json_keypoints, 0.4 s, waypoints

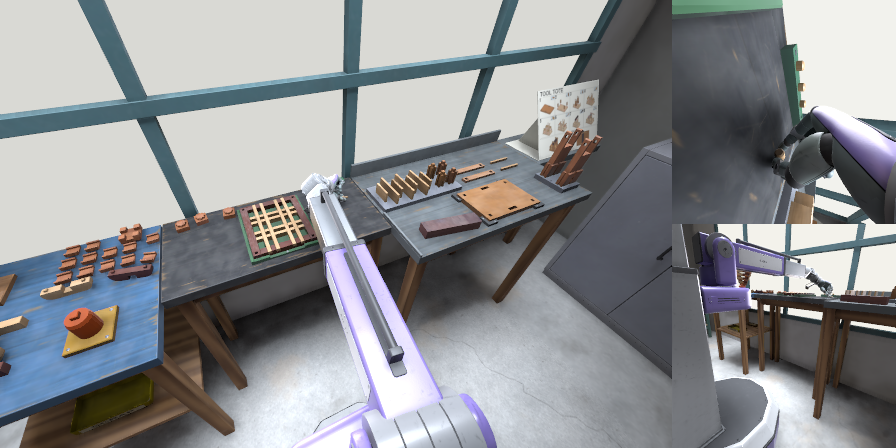R 800 -230 832, -7 -70 -71, 99 -10 0, 0, tips 14 36 121, 16 62 122, 6 33 78, -8 29 71, -16 30 62. Base. Camera 32 137 1487, 67 -30 -68, -41 -91 0
{"arm": {"points": [809.0, -146.2, 917.4, 790.2, -229.4, 832.4, 810.1, -231.5, 832.4], "thumb": [14.3, 35.9, 121.5], "index": [15.8, 62.2, 122.0], "middle": [6.5, 33.0, 78.3], "ring": [-7.9, 29.4, 71.0], "little": [-16.4, 30.1, 62.2]}, "base": [0.0, 0.0, 0.000]}

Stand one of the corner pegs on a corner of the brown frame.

{"arm": {"points": [808.6, -146.6, 952.7, 789.9, -229.8, 867.7, 809.8, -231.9, 867.7], "thumb": [15.4, 39.8, 120.4], "index": [16.0, 58.0, 121.1], "middle": [6.4, 33.1, 76.3], "ring": [-8.0, 28.9, 68.9], "little": [-16.3, 31.3, 62.7]}}
